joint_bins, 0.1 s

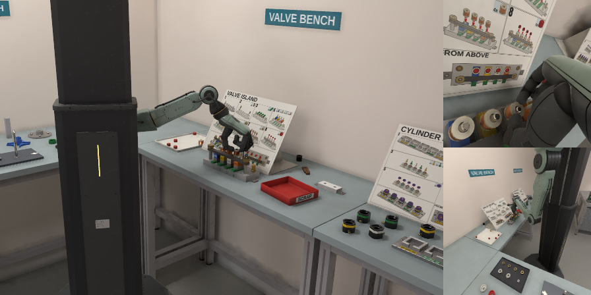R joints 95 6 108 -7 -80 10, 26 -522 84, -1 3 -100, -28 -96 -3, 9, tips 22 36 129, 24 74 130, 8 54 75, -14 52 67. Torso joints 697. Base. Camera -1638 -74 666, 93 -21 -31, -22 -98 3

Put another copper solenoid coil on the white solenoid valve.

128 128 127 128 129 128 0 128 128 128 128 128 128 128 128 128 128 128 128 128 128 128 128
